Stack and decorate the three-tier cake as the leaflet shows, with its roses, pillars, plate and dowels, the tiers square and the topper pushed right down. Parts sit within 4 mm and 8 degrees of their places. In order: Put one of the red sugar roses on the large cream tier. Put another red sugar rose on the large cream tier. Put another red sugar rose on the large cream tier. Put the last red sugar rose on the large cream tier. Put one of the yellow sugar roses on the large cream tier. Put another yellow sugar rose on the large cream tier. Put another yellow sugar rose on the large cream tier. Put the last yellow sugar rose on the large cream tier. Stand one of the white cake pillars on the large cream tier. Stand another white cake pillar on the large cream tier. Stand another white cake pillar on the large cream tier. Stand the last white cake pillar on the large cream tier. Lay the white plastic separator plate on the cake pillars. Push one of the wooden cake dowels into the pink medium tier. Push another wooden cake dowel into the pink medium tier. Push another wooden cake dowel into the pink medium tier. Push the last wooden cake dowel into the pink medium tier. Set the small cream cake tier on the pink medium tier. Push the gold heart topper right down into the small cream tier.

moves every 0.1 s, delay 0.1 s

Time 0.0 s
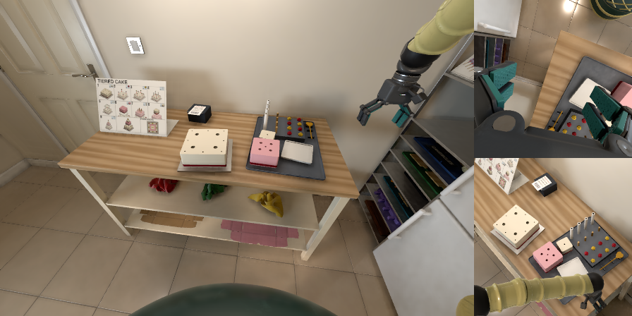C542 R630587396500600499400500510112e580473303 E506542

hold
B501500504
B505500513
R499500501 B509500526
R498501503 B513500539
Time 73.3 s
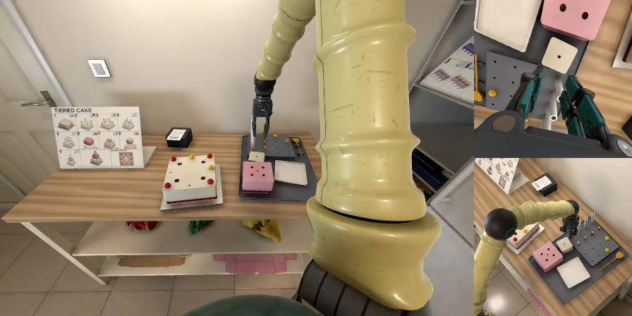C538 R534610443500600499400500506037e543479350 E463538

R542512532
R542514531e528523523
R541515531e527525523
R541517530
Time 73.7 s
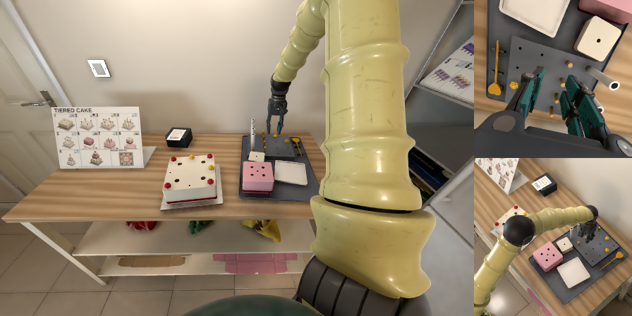C538 R550615456500600499400500506037e552487358 E463538

R539521530
R536526528
R532529524
R521529516
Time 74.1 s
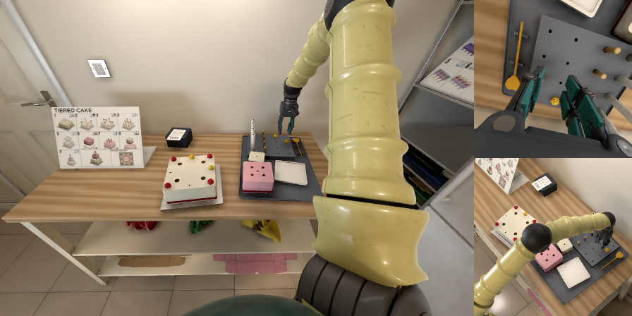C538 R570626470500600499400500507037e564504371 E463538

R510524507
R502512501
R498501498
hold
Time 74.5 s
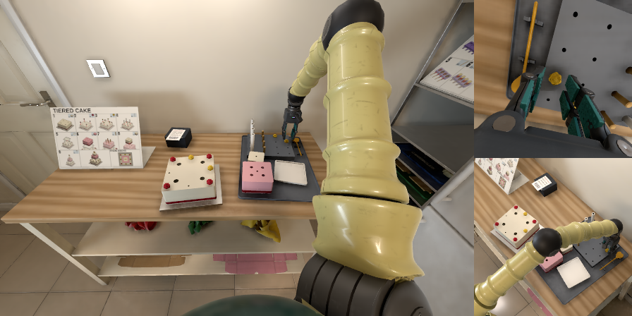C538 R574635473500600499400500507037e564509373 E463538

R497497498
hold
hold
R499500499
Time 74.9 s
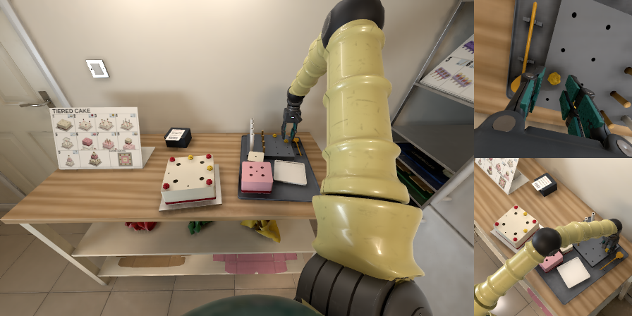C538 R573634472500600500400500507037e563508372 E463538

R499501499
hold
hold
hold
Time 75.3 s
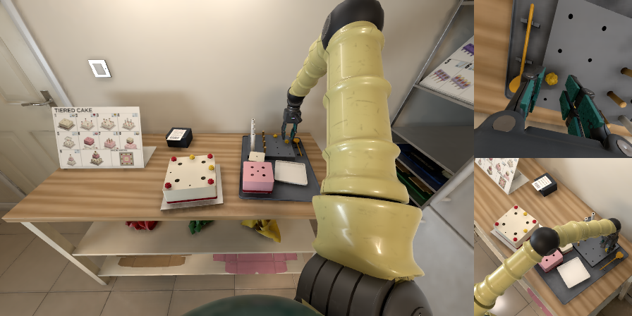C538 R574635473500600500400500507037e565509374 E463538

hold
R498506499
R497515499
R498518500
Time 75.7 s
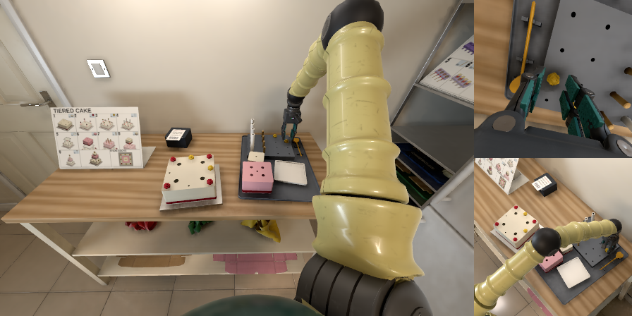C538 R573636473500600500400500507037e564509374 E463538

R500515500
R501509500
hold
hold
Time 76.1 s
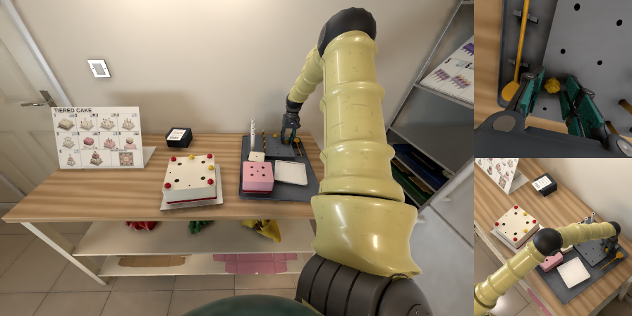C538 R573643473500600500400500507037e565513377 E463538

R499498498500499500476
hold
hold
hold
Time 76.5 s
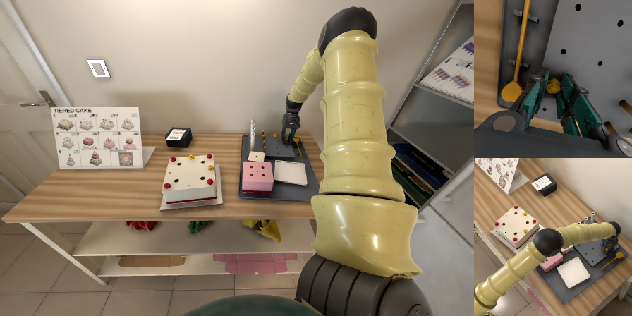C538 R573642473500600500400500506021e565513376 E463538

R500498500
R500487500
R499474500500500500490
R498467499
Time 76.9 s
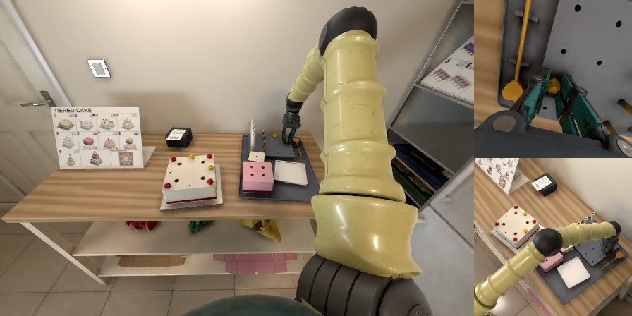C538 R574640473500600500400500506020e565512376 E463538

R498468498
R499480498
hold
hold
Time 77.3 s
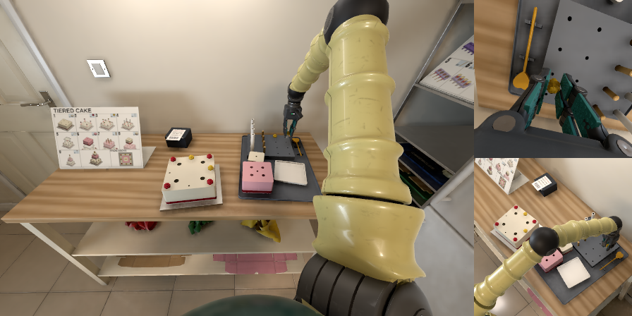C538 R573628473500600500400500506020e564506372 E463538

hold
hold
R499498499
hold
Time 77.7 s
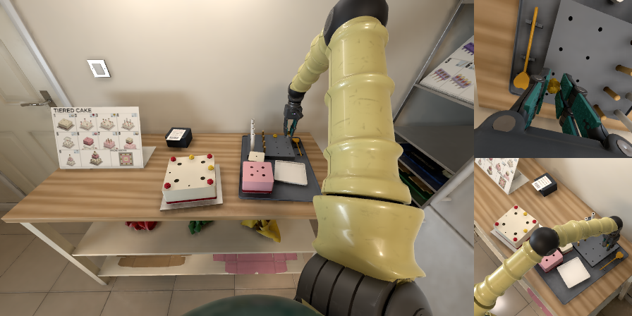C538 R573629473500600499400500506020e564506372 E463538

hold
hold
R491490495
R482482490
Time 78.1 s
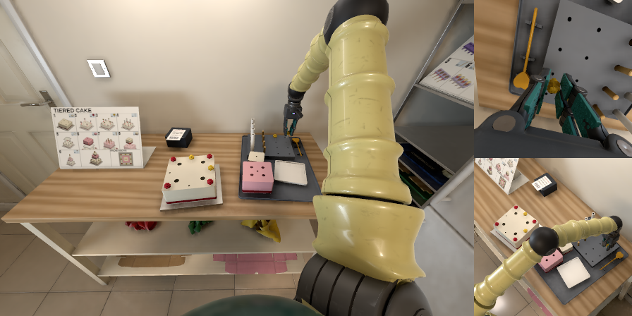C538 R573628473500600500400500506020e564506372 E463538

R473474484
R465471479
R460471476
R458474475
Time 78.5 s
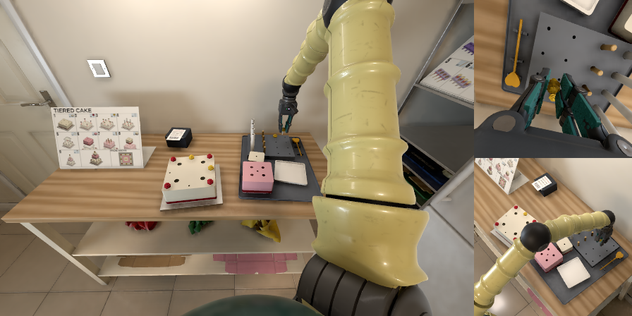C538 R562619467500600500400500506020e558496365 E463538

R457478475
R457481475
R456484475
R454485474
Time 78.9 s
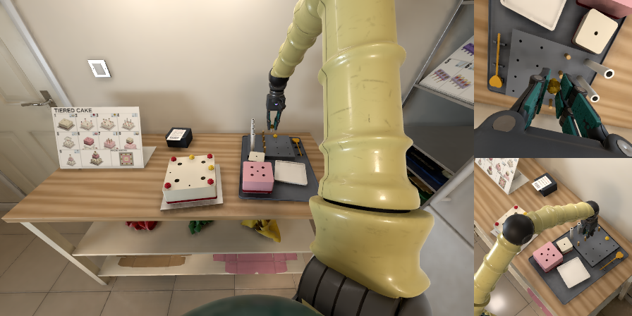C538 R544609456500600500400500506020e547485356 E463538

R454486473
R454489473e478484480
R454491474e479486481
R454492474
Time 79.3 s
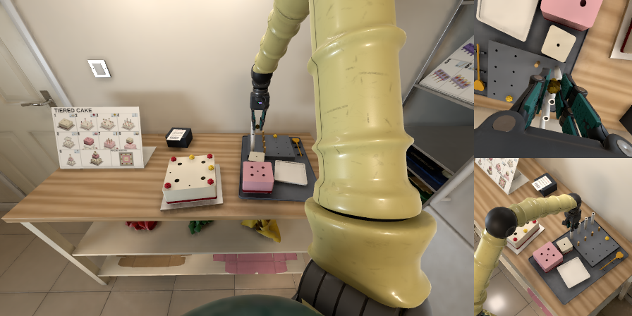C538 R524604445501600500400501506020e536477347 E463538

R454494474
R454495473
R454497473
R454498474500501501500
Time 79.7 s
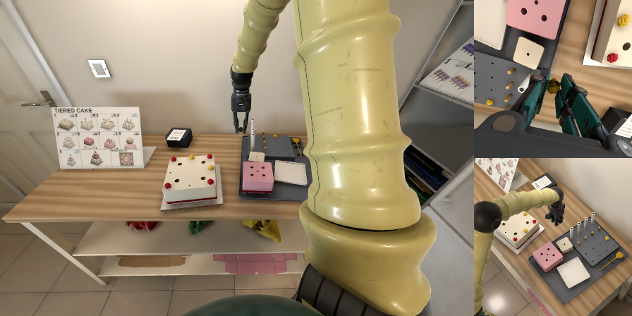C538 R503601433501600500400501506020e525472338 E463538

R453499474
R453500474
R454501473
R454502473
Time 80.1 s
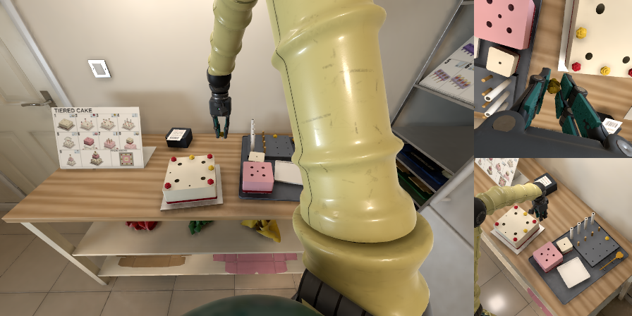C538 R483601422500600500400500506020e512470330 E463538

R454504473
R454506474
R454507474
R454508474
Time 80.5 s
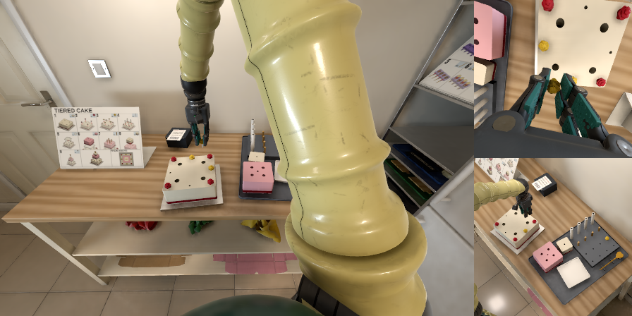C538 R462603410500600500400500506020e500470323 E463538

R455511474
R456513475
R459517477
R463520479
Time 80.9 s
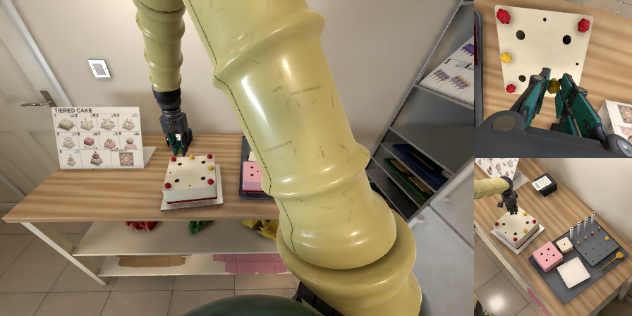C538 R443608398500600500400500506020e487473317 E463538

R474521486
R487519493
R496512497
R500503500
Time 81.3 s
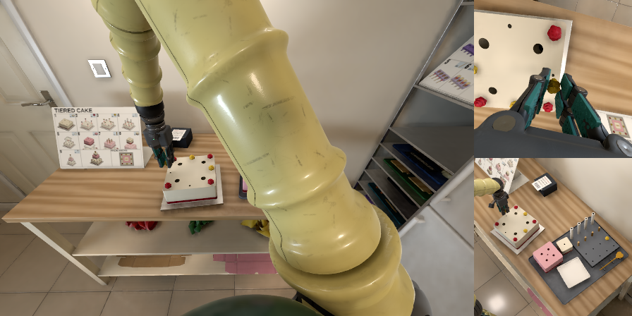C538 R431617392500600500400500506020e479478316 E463538

hold
hold
hold
hold
R501500500
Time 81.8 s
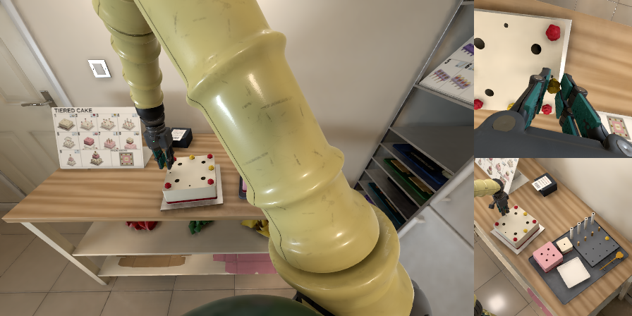C538 R431618392500600500400500506020e478478317 E463538

R502500500
hold
hold
R500500500
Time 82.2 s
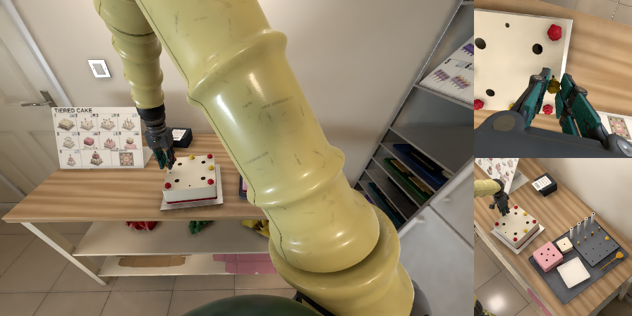C538 R431618392500600500400500506020e479478317 E463538

hold
R500502500
R500506501
R500510501
R499513500
R499514500
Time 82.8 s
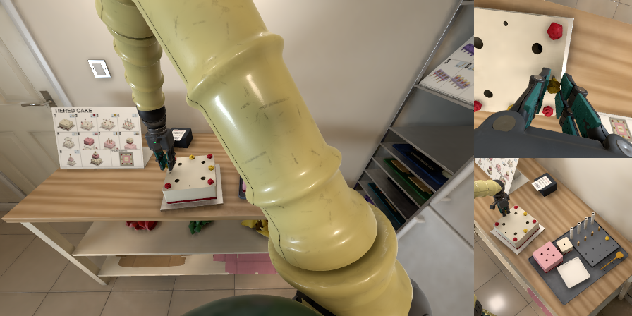C538 R431620392500600500400500506020e478480319 E463538

R500515500
R500513500500500500517
R500507500
R500501500
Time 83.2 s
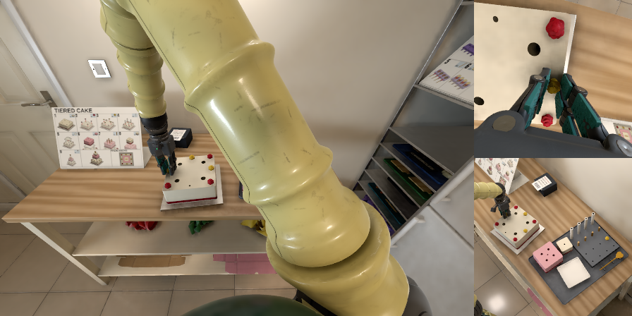C538 R431627392500600500400500506021e476482321 E463538

hold
hold
hold
R501487500
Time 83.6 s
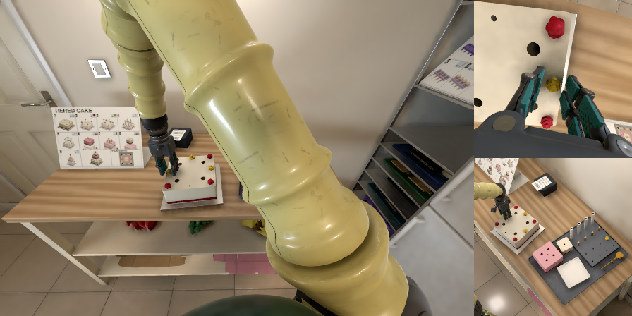C538 R431627392500600500400500506037e476483322 E463538

R504474502
R514466509
R524466517
R533471525
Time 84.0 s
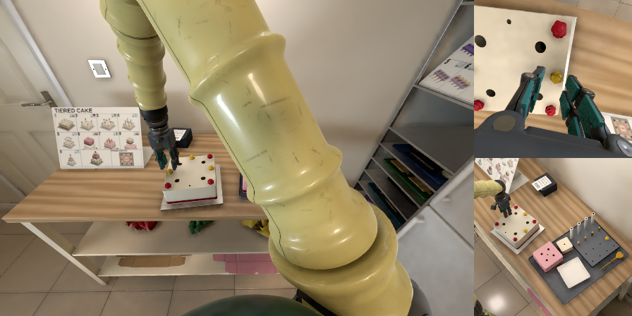C538 R434618394500600500400500506037e480478319 E463538

R539477530
R542483531
R543486532
R543489532
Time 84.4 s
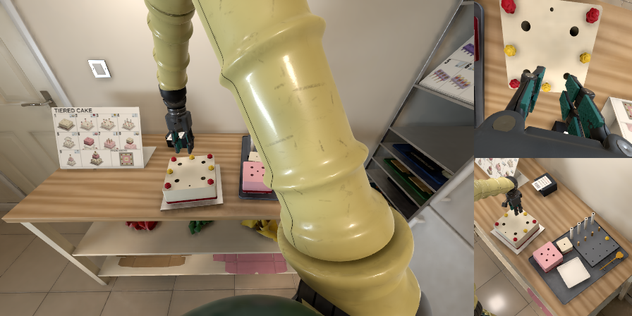C538 R450607407499600500400499506037e493473323 E463538

R544492533
R544495533
R544496533
R544497532
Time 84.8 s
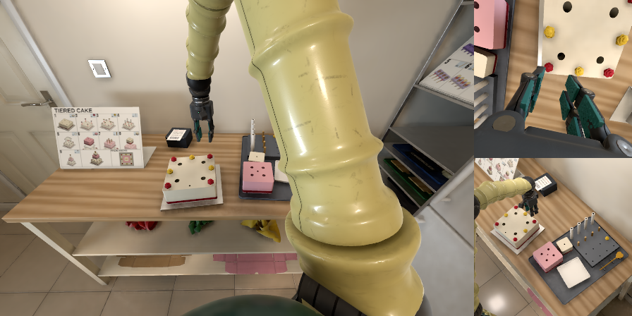C538 R470603421499600499400499506037e505473332 E463538

R544498532
R544500532
R544502533
R544503533
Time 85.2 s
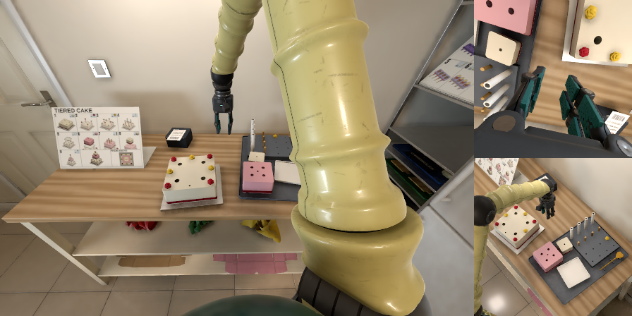C538 R489602436499600499400499506037e517476341 E463538

R543504532
R544505532
R544506533
R544508533
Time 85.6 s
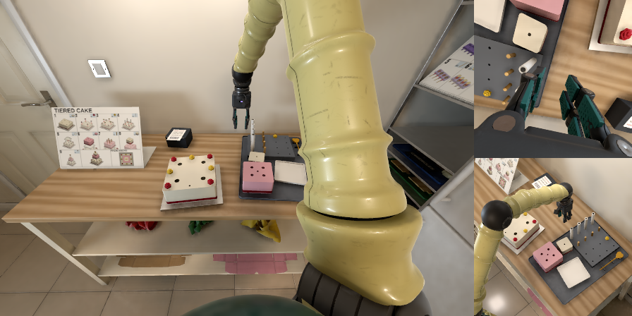C538 R509604450499600499400500506037e528481351 E463538

R543510532
R543511532
R542512531
R542515531
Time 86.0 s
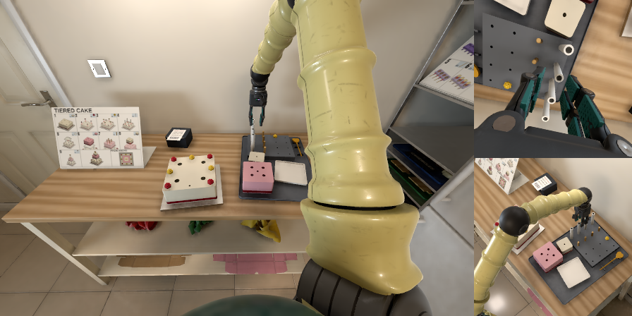C538 R529608465499600499400500507037e539490362 E463538

R541518531501499499500
R540522530
R538525528
R534532525
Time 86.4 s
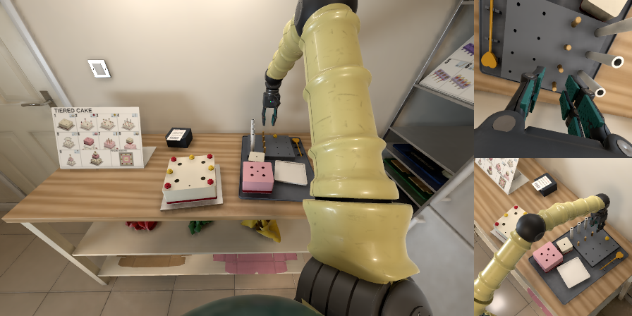C538 R547616479500600499400500506037e548503372 E463538

R528536520
R517534512
R506527505
R500513500
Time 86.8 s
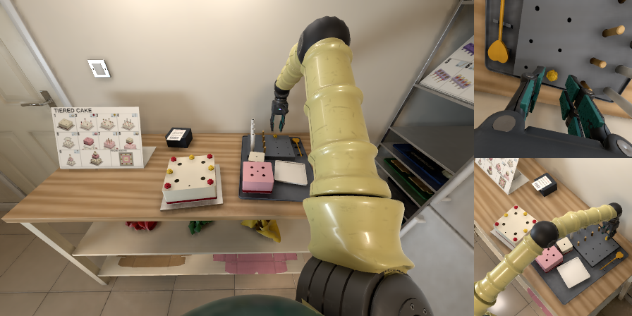C538 R560631488500600499400500506037e554518381 E463538

R498502499
hold
hold
hold
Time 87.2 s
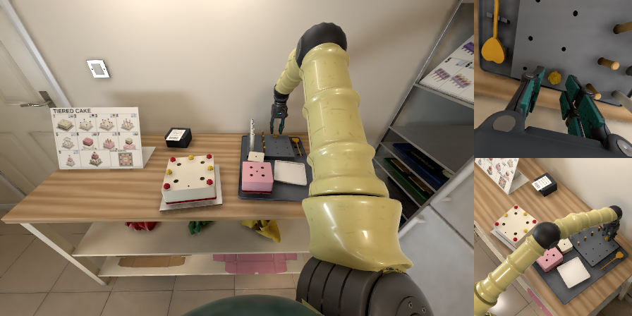C538 R559635488500600500400500506037e553519381 E463538

hold
hold
R501501500
R499500499
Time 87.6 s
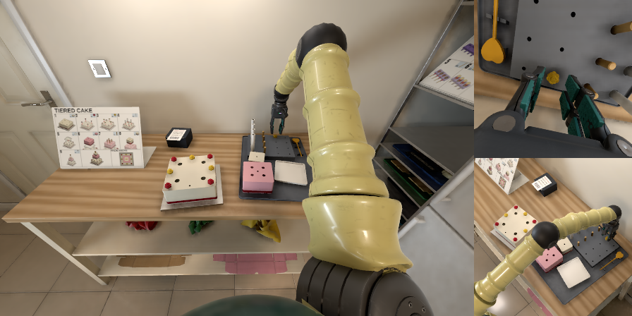C538 R560635488500600500400500506037e554520382 E463538

hold
hold
hold
R499508499
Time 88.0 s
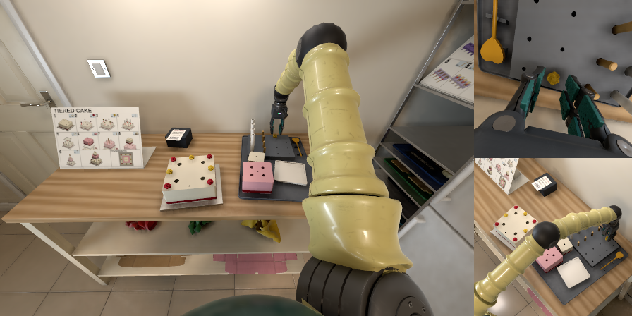C538 R559635488500600500400500506037e554520382 E463538

R500517498
R500519498
R499514499
R498506499
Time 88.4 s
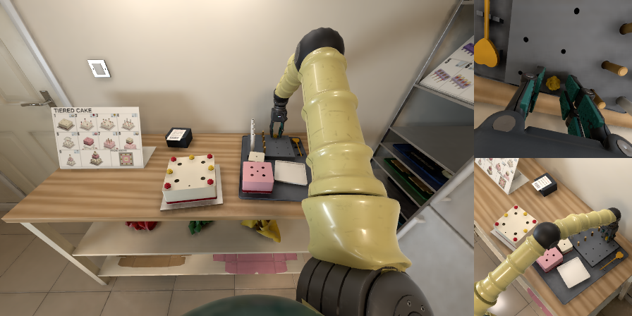C538 R560641488500600500400500506037e554522383 E463538

hold
R499499499
R500500499500500500476
hold
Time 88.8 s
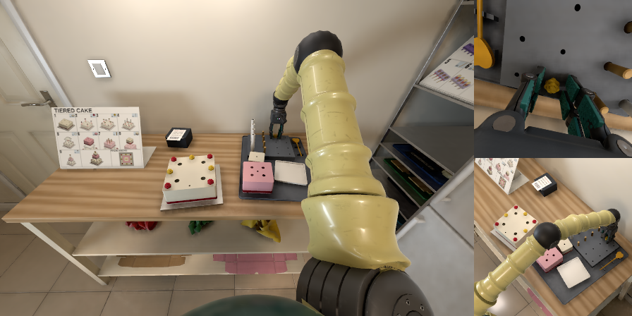C538 R559643488500600500400500506037e554524384 E463538

hold
hold
hold
hold
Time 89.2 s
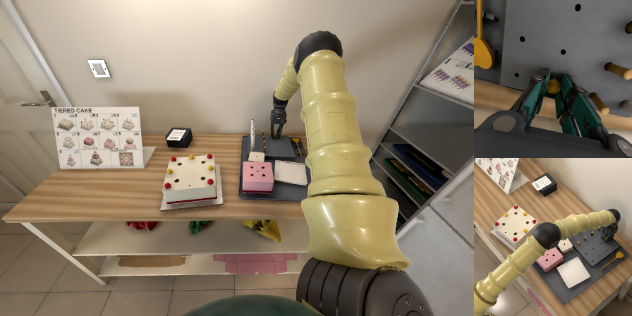C538 R559643488500600500400500506020e554524384 E463538

R500492499500500500490
R500479499
R499469499
R499466499
